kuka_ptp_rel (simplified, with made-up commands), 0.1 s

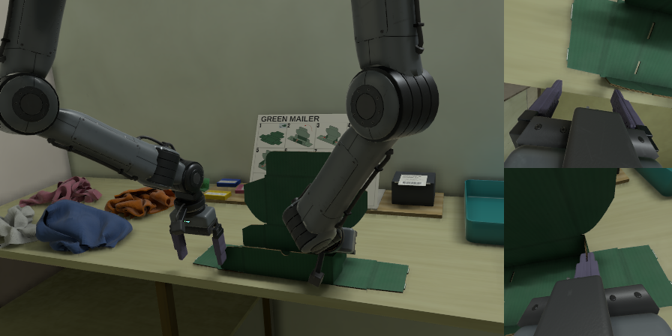R joints -10 12 -56 59 47 -2 37, 335 -141 55, 85 -1 -53, -1 -100 0, 2. L joints -27 8 -23 90 12 -52 13, 226 165 49, 17 0 -99, -1 -100 0, 94. Torso joints 724. Base. Camera -650 -366 525, 88 39 -26, 38 -92 -8

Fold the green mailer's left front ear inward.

R: PTP_REL {A1 0.07, A2 -0.08, A3 0.01, A4 -0.10, A5 -0.03, A6 0.02, A7 0.00}
R: GRIP(0.1)
L: PTP_REL {A1 1.43, A2 -0.46, A3 0.66, A4 -0.79, A5 -0.91, A6 -1.01, A7 0.02}
